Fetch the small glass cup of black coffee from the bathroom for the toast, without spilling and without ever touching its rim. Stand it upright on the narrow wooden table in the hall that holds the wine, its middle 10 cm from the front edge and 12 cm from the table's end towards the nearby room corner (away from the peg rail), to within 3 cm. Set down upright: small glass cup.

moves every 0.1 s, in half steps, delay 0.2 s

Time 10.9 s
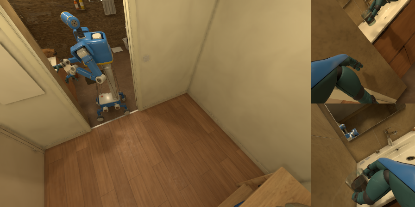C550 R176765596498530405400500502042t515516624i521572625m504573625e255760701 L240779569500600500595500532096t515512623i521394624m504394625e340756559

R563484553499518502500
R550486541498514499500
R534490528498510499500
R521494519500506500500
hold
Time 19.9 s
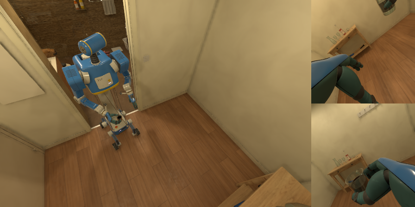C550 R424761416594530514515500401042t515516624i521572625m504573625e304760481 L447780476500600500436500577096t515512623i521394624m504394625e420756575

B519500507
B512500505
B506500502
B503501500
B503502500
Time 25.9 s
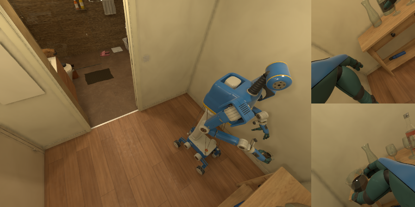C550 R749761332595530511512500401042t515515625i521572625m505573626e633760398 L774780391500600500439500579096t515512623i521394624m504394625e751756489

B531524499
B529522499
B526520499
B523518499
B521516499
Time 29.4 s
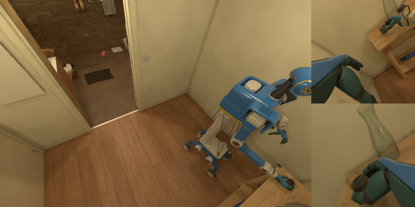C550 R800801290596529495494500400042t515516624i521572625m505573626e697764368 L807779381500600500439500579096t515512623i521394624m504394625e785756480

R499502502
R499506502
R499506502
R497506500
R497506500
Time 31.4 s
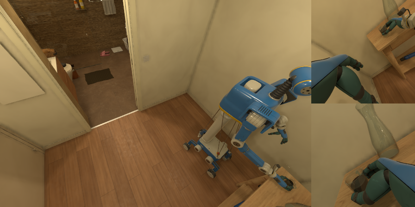C550 R800804290596529495494500400044t516514624i522572625m505573626e698764367 L807779381500600500439500579096t515512623i521394624m504394625e785756480

Rt500488500i500516500m500514500
Rt500493500i500512500
Rt500498500i500505500m500505500
Rt500502500
hold
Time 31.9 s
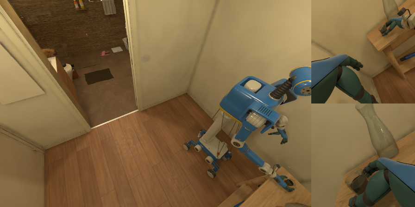C550 R800805290596529495494500400069t516504625i522588625m505587626e698764367 L807779381500600500439500579096t515512623i521394624m504394625e785756480

R493496502t500490500i499511500m500511500
R483494502
R466492504
R446486504
R427478507
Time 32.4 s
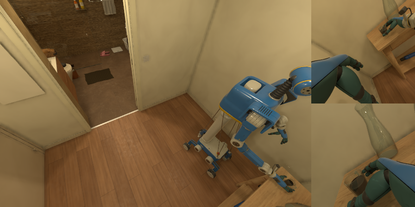C550 R798804290596529495494500400087t516496625i521598625m504598626e695764368 L808780381500600500439500579096t515512623i521394624m504394625e785756480

R411468507
R407460509
R414454507
R430456506
R451466505
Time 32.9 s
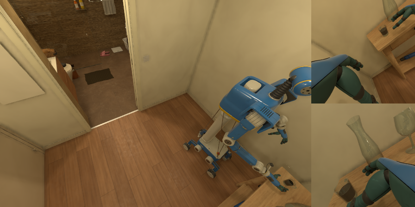C550 R779798291595529495494500400089t516495624i521598625m504599626e679763371 L807779381500600500439500579096t515512623i521394624m504394625e785756480

R470480502
hold
R497496500
hold
hold
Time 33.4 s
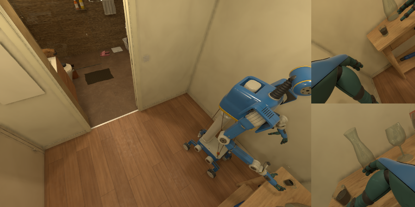C550 R770792291596529495494500400089t516495625i521598625m504599626e667761373 L807779381500600500439500579096t515512623i521394624m504394625e785756480

hold
hold
hold
hold
hold
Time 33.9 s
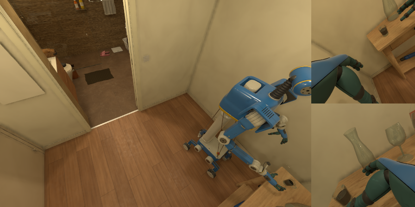C550 R770792291596529495494500400089t516495625i521598625m504599626e667761373 L807779381500600500439500579096t515512623i521394624m504394625e785756480

hold
hold
hold
hold
hold
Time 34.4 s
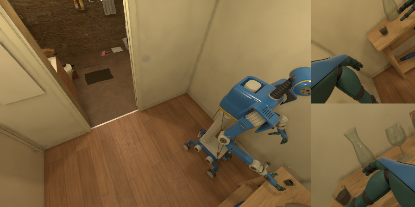C550 R770792291596529495494500400089t516495624i521598625m504599626e667761373 L807779381500600500439500579096t515512623i521394624m504394625e785756480

hold
hold
hold
hold
hold
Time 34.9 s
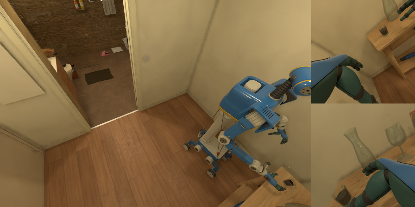C550 R770792291596529495494500400089t516495625i521598625m504599626e667761373 L807779381500600500439500579096t515512623i521394624m504394625e785756480

done
